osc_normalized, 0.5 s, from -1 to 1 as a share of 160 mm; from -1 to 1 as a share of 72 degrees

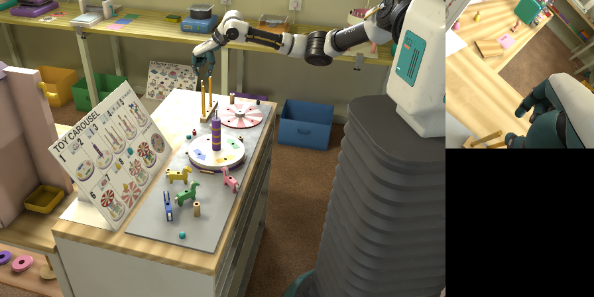R 511 -583 1021, 4 -1 -100, 97 -25 4, 12, tips 15 27 124, 15 66 125, 6 44 74, -10 40 66, -21 39 59. Base. Camera 607 793 1652, -10 -81 -58, -99 12 0

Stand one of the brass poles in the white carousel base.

[-0.015, -0.001, -0.127, 0.000, 0.000, 0.000, 0.73, 0.000, 0.000, 0.000, 0.000, 0.000, 0.000, 0.000, 0.000, 0.000, 0.000, 0.000, 0.000, 0.000, 0.000, 0.000, 0.000, 0.000, 0.000]
